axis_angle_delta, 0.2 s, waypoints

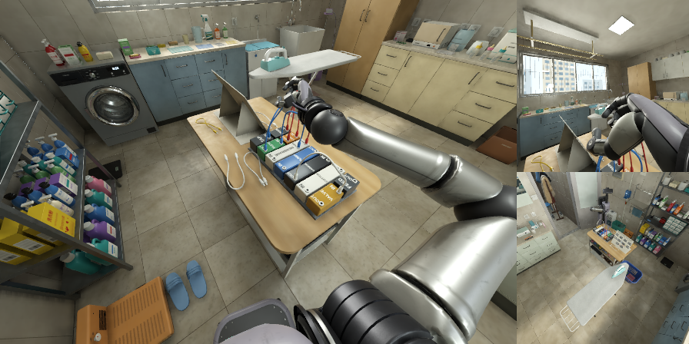R 569 -235 1162, 81 45 -38, 59 -67 46, 12, tips 14 22 91, 14 57 92, 5 37 62, -8 34 55. Base. Head -18 48. Camera 125 -26 1375, 64 -21 -74, -31 -95 0

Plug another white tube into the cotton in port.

position: 0.3 0.1 -6.6; rotation: -0.32 0.83 -0.46 4.4; gripper: 1.3; thumb: 0.0 -0.1 0.0; index: 0.0 0.1 0.0; middle: 0.0 0.0 0.0; ring: 0.0 0.0 0.0
base: 0.0 0.1 0.0
head: -0.1 0.0
